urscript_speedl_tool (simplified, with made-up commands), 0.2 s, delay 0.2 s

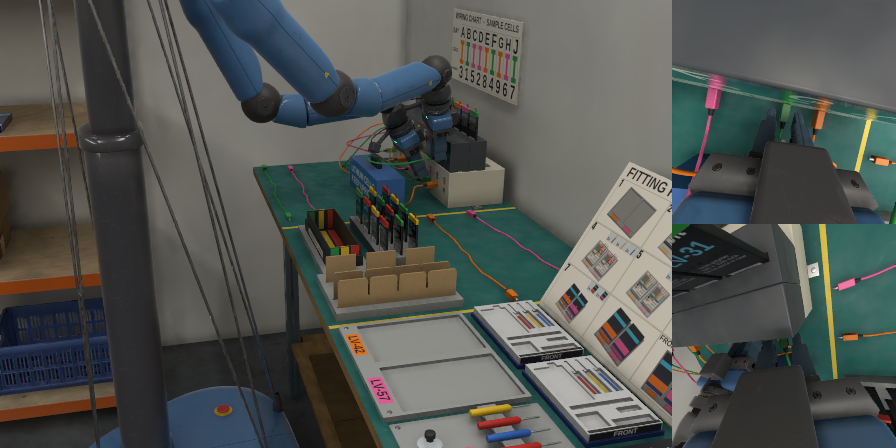R 250 483 1787, 11 94 33, 19 31 -93, 24. L 220 565 1893, 43 90 11, 26 0 -97, 24. Base. Camera 622, 0 35 94, 100 1 0

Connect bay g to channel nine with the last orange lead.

right: speedl(in_tool([-0.001, 0.203, -0.040, -0.30, 0.34, 0.55]), a=5)
right: rq_move(190)
left: speedl(in_tool([-0.009, 0.033, -0.180, 0.21, -0.06, -0.55]), a=5)
left: rq_move(191)
set_base([0.000, 0.000, 0.00])
